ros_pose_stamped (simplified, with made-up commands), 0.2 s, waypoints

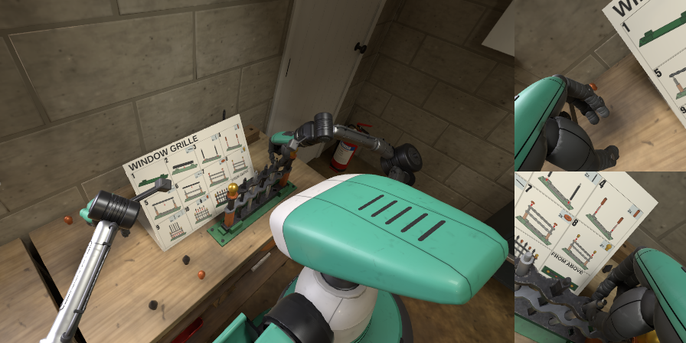R 439 -243 212, 0 3 -100, 100 0 0, 1, tips 14 33 124, 16 55 125, 6 43 66, -10 40 59, -20 37 57. L 523 235 214, 1 -1 -100, -100 1 -1, 35, tips 15 -22 124, 24 -72 125, 6 -72 125, -10 -40 66, -22 -39 59. Base. Camera 98 321 815, 41 -57 -71, -71 -69 15
right_pose: {position: {x: 0.4388, y: -0.2428, z: 0.2119}, orientation: {x: -0.707, y: -0.707, z: -0.010, w: 0.013}}
right_gripper: {position: 0.0008}
right_thumb: {thumb_x: 0.0144, thumb_y: 0.0333, thumb_z: 0.1240}
right_index: {index_x: 0.0162, index_y: 0.0547, index_z: 0.1254}
right_middle: {middle_x: 0.0065, middle_y: 0.0434, middle_z: 0.0660}
right_ring: {ring_x: -0.0096, ring_y: 0.0401, ring_z: 0.0591}
right_little: {little_x: -0.0203, little_y: 0.0371, little_z: 0.0569}
left_pose: {position: {x: 0.5234, y: 0.2349, z: 0.2141}, orientation: {x: 0.704, y: -0.710, z: 0.007, w: 0.003}}
left_gripper: {position: 0.0351}
left_thumb: {thumb_x: 0.0155, thumb_y: -0.0218, thumb_z: 0.1242}
left_index: {index_x: 0.0236, index_y: -0.0720, index_z: 0.1253}
left_middle: {middle_x: 0.0057, middle_y: -0.0717, middle_z: 0.1252}
left_ring: {ring_x: -0.0101, ring_y: -0.0405, ring_z: 0.0661}
left_little: {little_x: -0.0216, little_y: -0.0392, little_z: 0.0593}
base: {forward: 0.0000, left: 0.0000, turn_left: 0.000}

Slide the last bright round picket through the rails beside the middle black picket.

right_pose: {position: {x: 0.4389, y: -0.2429, z: 0.2114}, orientation: {x: -0.707, y: -0.707, z: -0.010, w: 0.014}}
right_gripper: {position: 0.0013}
right_thumb: {thumb_x: 0.0145, thumb_y: 0.0325, thumb_z: 0.1240}
right_index: {index_x: 0.0162, index_y: 0.0557, index_z: 0.1254}
right_middle: {middle_x: 0.0064, middle_y: 0.0433, middle_z: 0.0658}
right_ring: {ring_x: -0.0097, ring_y: 0.0402, ring_z: 0.0585}
right_little: {little_x: -0.0201, little_y: 0.0373, little_z: 0.0577}
left_pose: {position: {x: 0.5235, y: 0.2348, z: 0.2141}, orientation: {x: 0.703, y: -0.711, z: 0.008, w: 0.004}}
left_thumb: {thumb_x: 0.0156, thumb_y: -0.0217, thumb_z: 0.1241}
left_index: {index_x: 0.0236, index_y: -0.0719, index_z: 0.1254}
left_middle: {middle_x: 0.0050, middle_y: -0.0725, middle_z: 0.1253}
left_ring: {ring_x: -0.0102, ring_y: -0.0404, ring_z: 0.0654}
left_little: {little_x: -0.0213, little_y: -0.0392, little_z: 0.0594}
base: {forward: 0.0001, left: 0.0000, turn_left: 0.000}
